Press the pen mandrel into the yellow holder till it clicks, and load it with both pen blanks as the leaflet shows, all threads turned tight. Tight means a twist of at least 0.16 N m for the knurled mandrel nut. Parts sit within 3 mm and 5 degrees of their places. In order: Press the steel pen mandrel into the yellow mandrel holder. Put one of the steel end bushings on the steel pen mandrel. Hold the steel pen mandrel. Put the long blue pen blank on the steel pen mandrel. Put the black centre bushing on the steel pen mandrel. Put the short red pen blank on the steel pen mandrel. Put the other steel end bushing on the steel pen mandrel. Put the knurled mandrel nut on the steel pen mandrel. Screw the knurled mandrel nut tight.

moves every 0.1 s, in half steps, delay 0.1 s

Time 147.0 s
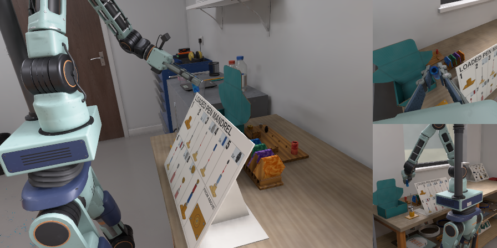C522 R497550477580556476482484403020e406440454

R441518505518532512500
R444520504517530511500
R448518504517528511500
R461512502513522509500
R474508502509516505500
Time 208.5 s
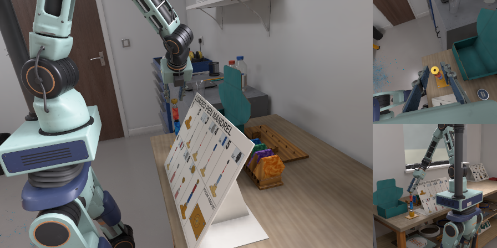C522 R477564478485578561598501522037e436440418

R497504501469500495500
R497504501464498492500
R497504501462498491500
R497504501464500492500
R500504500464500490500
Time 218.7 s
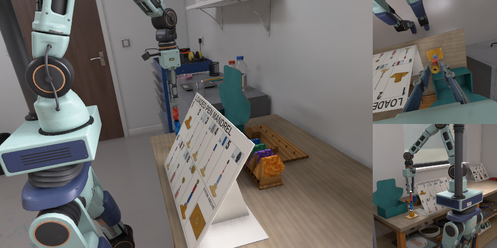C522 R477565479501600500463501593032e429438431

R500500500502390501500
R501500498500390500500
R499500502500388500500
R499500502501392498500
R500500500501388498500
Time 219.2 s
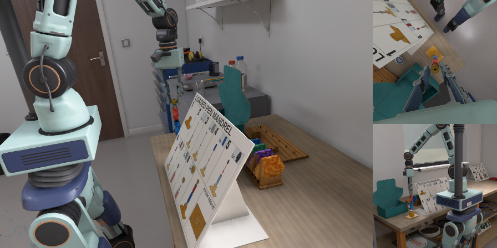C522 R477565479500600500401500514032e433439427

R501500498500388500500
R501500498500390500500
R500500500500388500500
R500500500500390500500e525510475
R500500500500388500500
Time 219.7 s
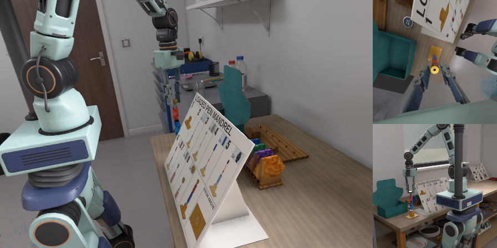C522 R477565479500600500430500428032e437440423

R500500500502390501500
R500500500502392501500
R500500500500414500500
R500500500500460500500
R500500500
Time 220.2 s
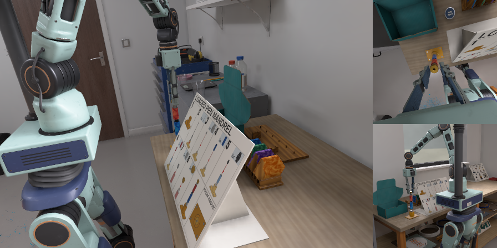C522 R477565479499600500531500405032e444444415

hold
hold
R500500500500500500468
hold
hold
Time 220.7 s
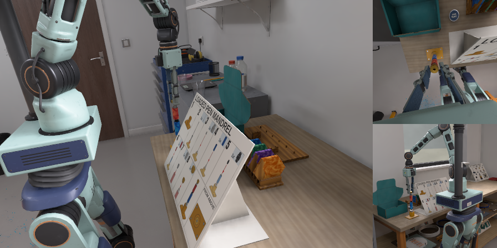C522 R477565479499600500535500406026e445444415

hold
hold
hold
R501500498500526500500
R501500498500570500500
R501500498498600499500
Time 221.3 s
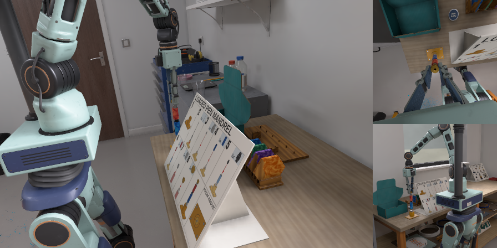C522 R477565479499600500528501404022e444443416

R501500498498612499500
R501500498500612500500
R501500498500610500500
R501500498497612501500
R501500498497610501500
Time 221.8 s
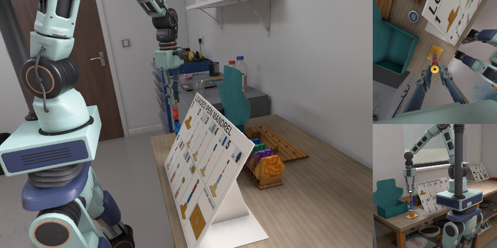C522 R477565479500600501434501424022e437440423

R501500498499610502500
R501500498499608502500
R501500498497610501500
R501500498497610501500
R501500498499610502500
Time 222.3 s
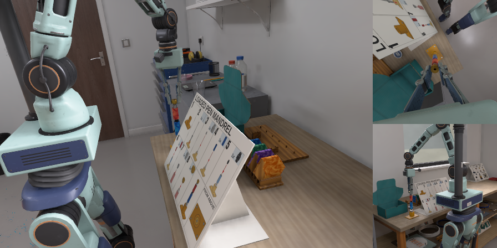C522 R477565479501600501402500518022e432439428

R499500497500610500500
R498500499499612502500
R500500500499610502500
R500500500499610502500
R500500500499612502500
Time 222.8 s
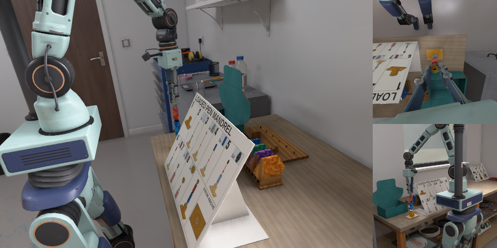C522 R477565479501600500465500594022e429438431

R498500499499610502500
R498500499500608500500
R500500500500612500500
R500500500499612502500
R500498500499610502500
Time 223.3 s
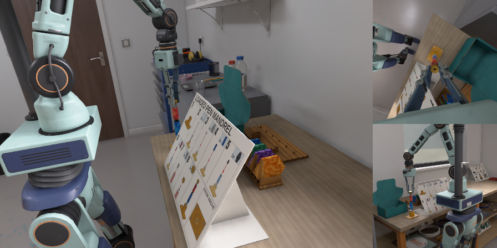C522 R477565479500600500564500577022e427438434

R500498500499610502500
R500498500499610502500
R500498500499610502500
R500498500499586502500e499500502
R500498500499542502500
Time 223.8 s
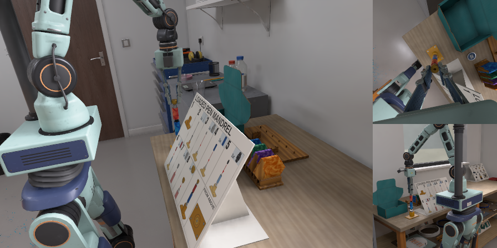C522 R477565479500600500599500484022e425438437

hold
hold
R500498500500500500500
hold
R500498500500500500510
hold
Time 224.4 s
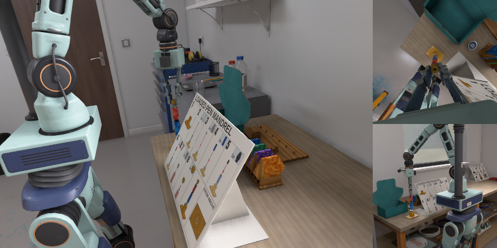C522 R477565479500600500594500466022e425438437

hold
hold
R500502500500476500500
R500502500500430500500
R498500499500398500500
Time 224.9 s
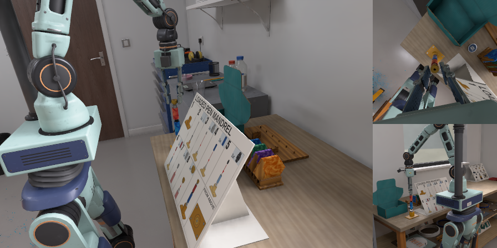C522 R477565479500600500598500480032e425438437

R500500500500390500500
R500500500500390500500
R500500500500392500500
R499500497500392500500
R499500497500388500500
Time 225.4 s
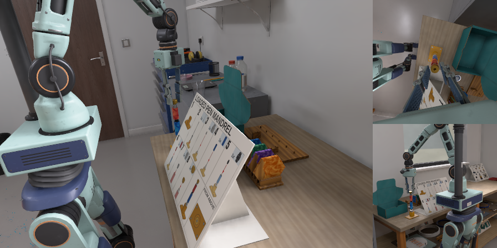C522 R477565479500600499568500574032e427438435

R500500500500388500500
R502500501502390501500
R502500501502388501500
R500500500500390500500
R500500500501390498500
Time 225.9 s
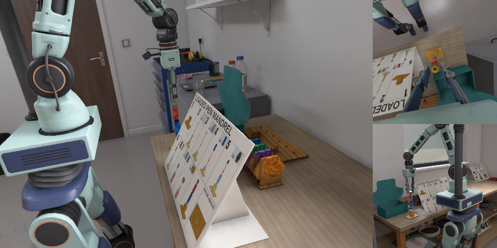C522 R477565479500600500469500595032e429438432

R500500500500392500500e514502482
R500500500500388500500
R501500498500390500500
R498500499500390500500
R500500500500390500500
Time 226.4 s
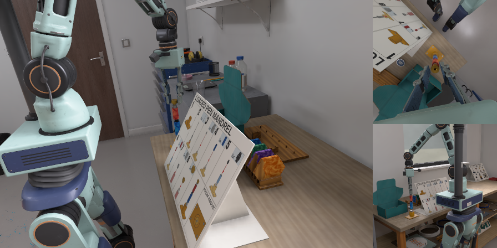C522 R477565479500600500402500521032e432439428

R500500500500392500500
R500500500502388501500
R500500500502388501500
R500500500501390498500
R500500500501388498500e523508474
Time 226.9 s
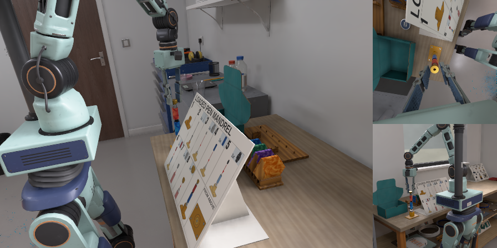C522 R477565479500600500432500427032e436440424

R501500498500388500500
R501500498500392500500
R500500500500392500500
R500500500500414500500
R502500501502460501500
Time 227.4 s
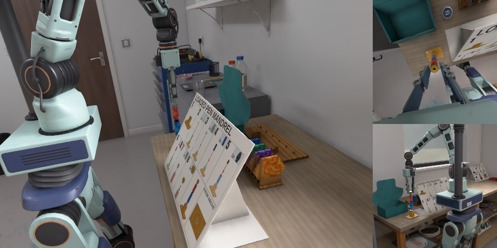C522 R477565479500600500528500404032e443443417

R500500500500490500500
hold
hold
R500500500500502500468
hold
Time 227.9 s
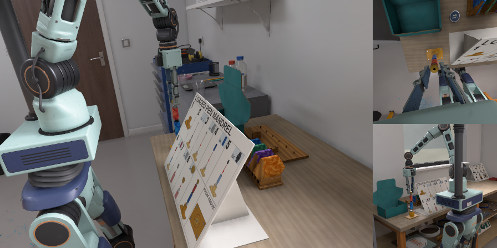C522 R477565479500600500537500407032e444444415

hold
hold
hold
hold
R501500498500524500500
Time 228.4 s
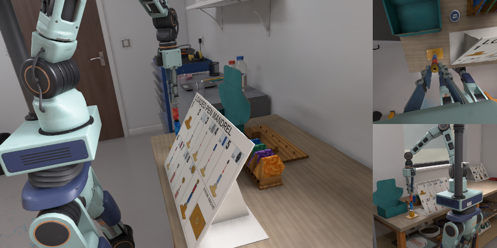C522 R476565479500600500537500407022e444444415

R501500498500568500500
R501500498500602500500
R501500498500610500500
R501500498500610500500
R501500498500612500500
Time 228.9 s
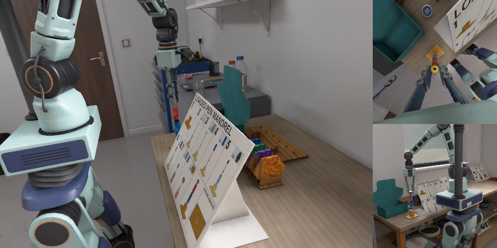C522 R477565479500600501464500407022e439441420

R501500498500612500500
R501500498499612502500
R501500498499612502500
R501500498500612500500
R501500498499612502500
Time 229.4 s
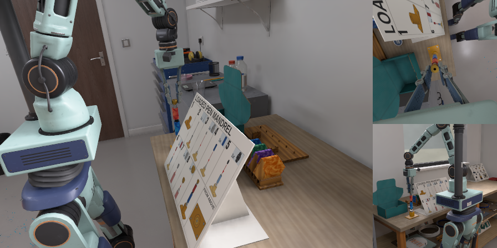C522 R477565479500600501401501485022e434439426

R501500498499612502500
R499500497499608502500
R499500497499608502500
R499500497499610502500
R498500499499612502500
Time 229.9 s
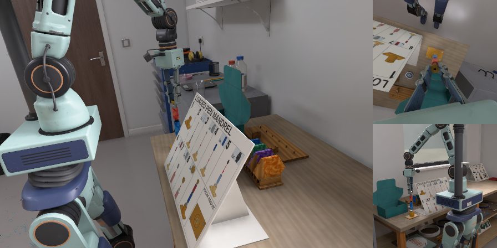C522 R477565479501600500437500577022e430438430

R498500499499612502500
R498500499499612502500
R498500499499612502500
R498500499499608502500
R500500500499612502500
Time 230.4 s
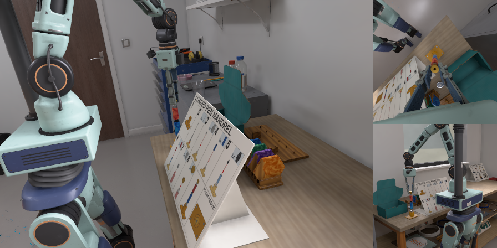C522 R477565479501600500526500597022e428438433

R500500500499612502500
R498500499499612502500
R498500499499610502500
R500500500499612502500
R500500500499608502500
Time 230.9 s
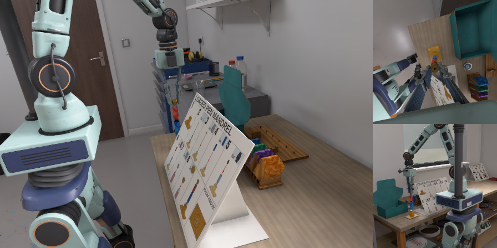C522 R477565479500600500599500516022e426438436

R500500500499586502500
R500500500499542502500
hold
hold
R500500500500498500510
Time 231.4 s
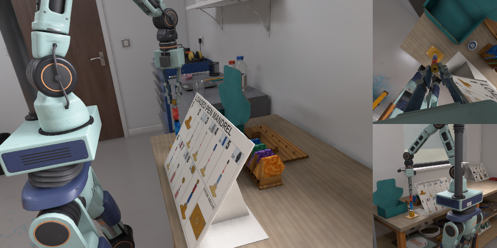C522 R477565479500600500594500466022e425438437

hold
hold
hold
R500500500500492500500
R500500500500454500500
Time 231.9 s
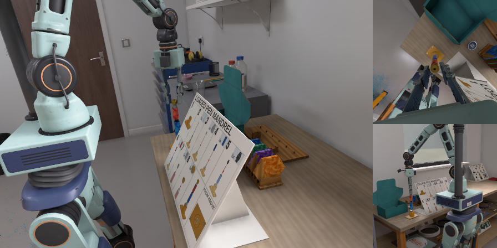C522 R477565479500600500595500467032e425438437

R500500500500414500500
R500500500500394500500
R500500500500390500500e513500484
R500500500500388500500
R501500498500390500500
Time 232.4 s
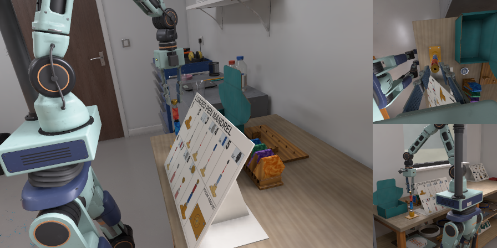C522 R477565479500600499587500550032e427438435

R500500500502390501500
R500500500502390501500
R500500500500390500500
R500500500500392500500
R500500500500388500500
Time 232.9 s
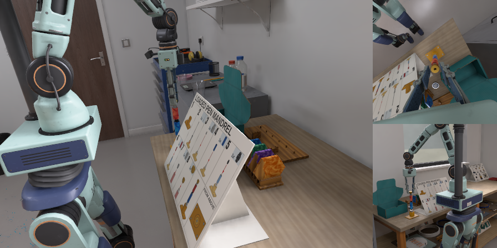C522 R477565479500600500501500600032e429438432

R500500500500388500500
R500500500500390500500
R500500500500390500500
R501500498503388499500
R500500500502388501500
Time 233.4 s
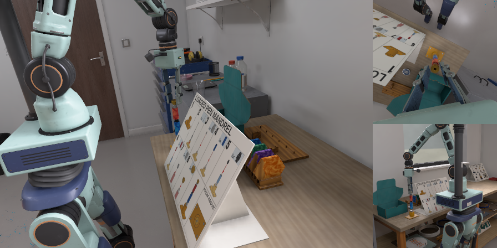C522 R477565479500600500414501550033e431438430

R500500500500390500500
R500500500501388498500
R498500499500390500500
R500500500500388500500e521508477
R502500501500390500500
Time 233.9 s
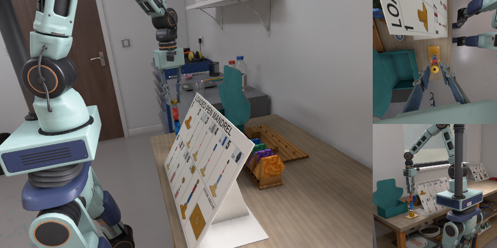C522 R476565479500600500413500451032e434439426

R501500498500390500500
R498500499500390500500
R500500500502388501500
R500500500502388501500
R501500498501398498500
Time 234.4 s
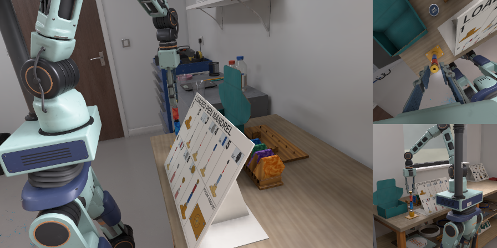C522 R477565479499600500500500400032e440442419

R500500500501436498500
hold
hold
hold
R500500500500500500467
hold
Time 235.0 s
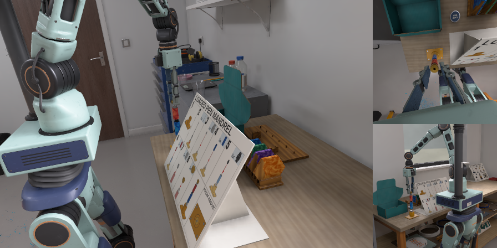C522 R477565479500600500538500407033e443443416

hold
hold
hold
hold
R501500498499526502500
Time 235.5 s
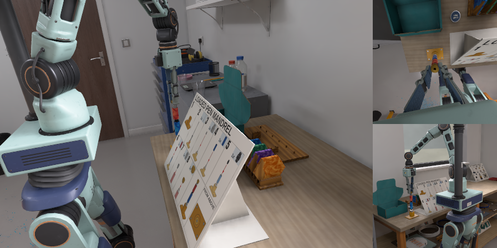C522 R477565479500600500538500408022e444443416

R501500498499570502500
R501500498500602500500
R501500498498612499500
R501500498498614499500
R501500498497612501500
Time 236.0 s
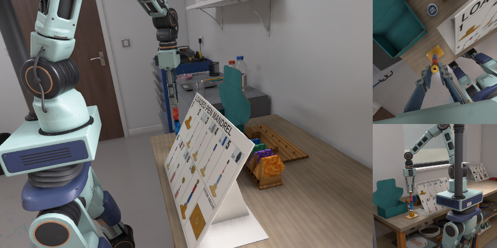C522 R477565479500600501475501403022e439441420

R501500498497612501500
R501500498498610499500
R501500498498614499500
R501500498499610502500
R501500498499610502500
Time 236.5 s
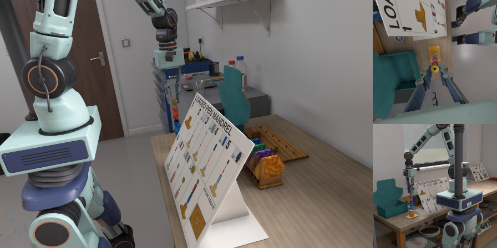C522 R477565479501600501403501475022e433439426

R501500498499612502500
R501500498499610502500
R499500497499610502500
R498500499499610502500
R500500500499612502500
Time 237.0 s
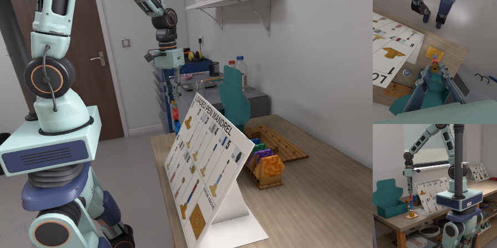C522 R477565479501600500429500570022e430438430

R500500500499612502500
R498500499499612502500
R498500499499612502500
R500500500499610502500
R500500500499608502500
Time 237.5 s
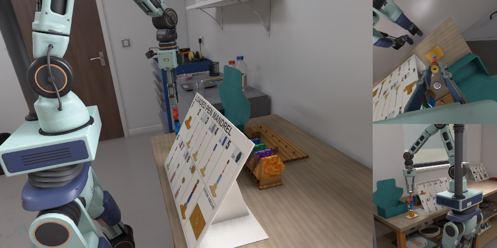C522 R477565479500600500517500599022e428438433

R498500499499610502500
R498500499497610501500
R500500500497612501500
R500500500499610502500
R500500500499608502500
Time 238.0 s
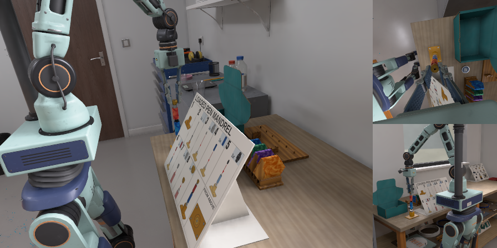C522 R477565479500600500597500525022e426438436

R500500500499584502500
R500500500499542502500
R500500500500512500500
hold
hold
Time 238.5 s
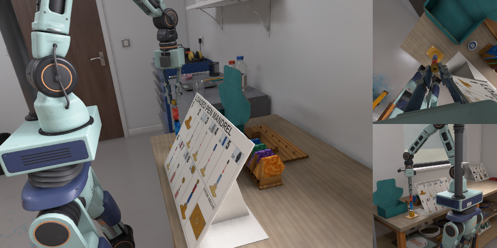C522 R477565479500600500594500466022e424438438

R500500500500500500510
hold
hold
hold
R500500500500474500500
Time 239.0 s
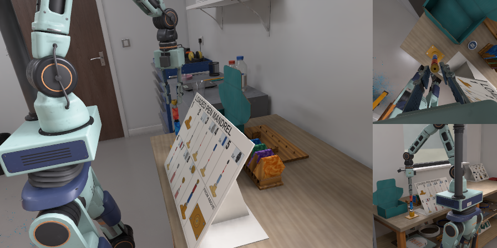C522 R477565479500600500594500466032e424438438

R500500500500430500500e510500490
R500500500500400500500
R501500498500390500500
R500500500500388500500
R500500500502388501500
